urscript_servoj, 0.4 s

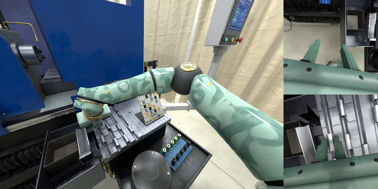R joints 125 8 -107 89 -121 78 -129, 613 32 206, 46 10 -88, 22 -98 0, 17. L joints 126 82 -59 135 152 -133 104, 410 338 379, 50 0 -87, 0 -100 0, 50. Torso joints 167. Base. Head -23 29. Camera 232 -35 543, 81 -34 -48, -39 -92 0
servoj([2.1835, 0.1382, -1.8644, 1.5620, -2.1168, 1.3670, -2.2514]) # right
rq_move(216) # right
servoj([2.1960, 1.4235, -1.0262, 2.3593, 2.6546, -2.3249, 1.8136]) # left
rq_move(139) # left
set_torso([0.167])
set_base([0.000, 0.000, 0.0000])
set_head([-0.3993, 0.4990])

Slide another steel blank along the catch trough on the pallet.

servoj([2.1507, 0.0907, -1.8666, 1.4115, -2.0858, 1.3377, -2.3416]) # right
rq_move(255) # right
